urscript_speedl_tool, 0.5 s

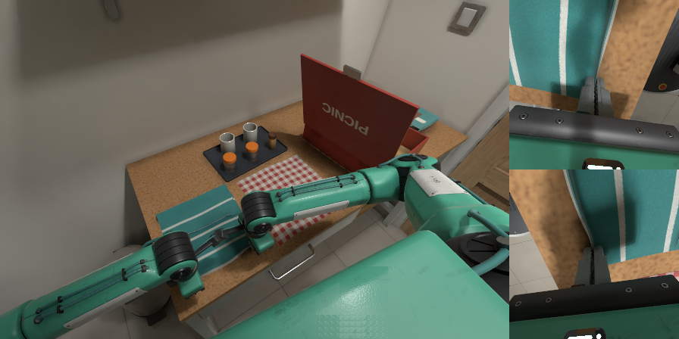R -3 668 305, -5 99 9, -50 -10 86, 3. L -166 669 203, -4 100 7, 50 8 -86, 3. Base. Head -24 48. Camera 682, 0 74 67, 100 0 0

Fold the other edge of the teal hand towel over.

speedl(in_tool([0.001, 0.042, -0.044, 0.00, 0.00, 0.00]), a=5) # right
rq_move(255) # right
speedl(in_tool([0.000, -0.042, -0.043, 0.00, 0.00, 0.00]), a=5) # left
rq_move(252) # left
set_base([0.001, 0.000, 0.000])
set_head([0.00, 0.00])
